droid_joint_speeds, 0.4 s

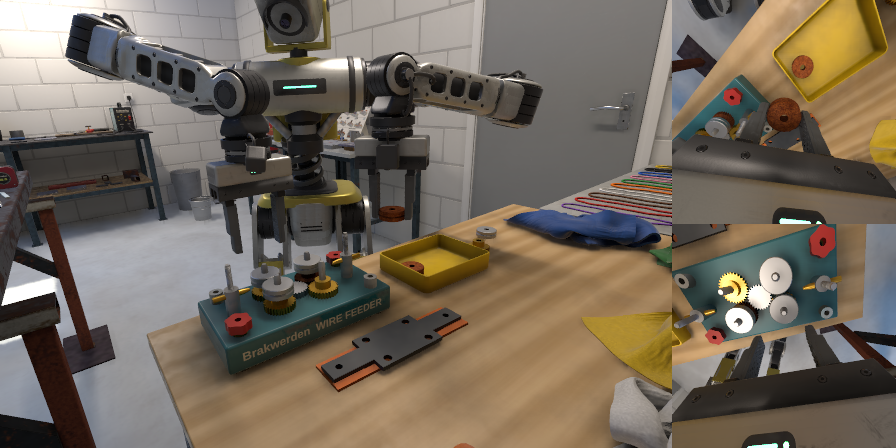R joints 105 19 -114 88 -74 72 34, 470 -63 126, 0 0 -100, 50 -87 0, 58. L joints 76 41 -73 110 82 -101 45, 414 151 141, 1 0 -100, 37 93 0, 43. Torso joints 395. Base. Camera 1008 39 327, -95 3 -32, 5 100 -5

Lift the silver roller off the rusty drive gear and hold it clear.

[-0.14, -0.43, 0.05, -0.25, -0.02, -0.04, 0.20, 0.48, -0.19, 0.75, 0.03, 0.56, 0.01, 0.17, -1.49, 0.70, 0.000, 0.000, 0.000, 0.000]
